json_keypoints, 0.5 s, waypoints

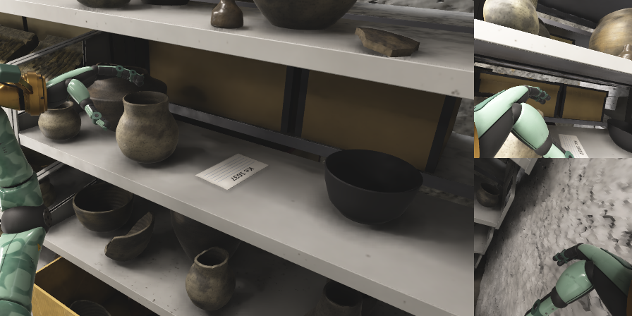R 500 -185 1247, 0 0 -100, 100 0 0, 81, tips 13 -10 103, 18 89 104, 3 90 105. L 248 446 1450, 87 -30 -39, -45 -81 -38, 81, tips 13 18 99, 17 -95 100, 3 -98 99. Camera 280 -193 1661, 21 87 -44, 98 -21 5
{"right": {"points": [500.4, -184.9, 1367.5, 449.8, -184.9, 1247.6, 550.4, -184.9, 1247.4], "thumb": [12.6, -10.3, 103.3], "index": [17.8, 89.0, 104.3], "middle": [3.4, 89.6, 105.3]}, "left": {"points": [144.0, 482.4, 1497.0, 225.4, 405.6, 1430.6, 271.0, 486.8, 1468.7], "thumb": [12.7, 17.6, 99.4], "index": [17.4, -94.9, 99.9], "middle": [3.4, -98.1, 99.4]}}

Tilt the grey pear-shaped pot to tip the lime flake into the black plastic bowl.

{"right": {"points": [500.1, -184.3, 1367.5, 449.7, -184.4, 1247.5, 550.3, -184.4, 1247.4]}, "left": {"points": [75.6, 526.6, 1443.7, 193.4, 476.1, 1421.4, 195.2, 576.2, 1431.0], "thumb": [12.7, 20.1, 98.5], "index": [17.4, -98.5, 99.0], "middle": [3.4, -99.2, 100.2]}}
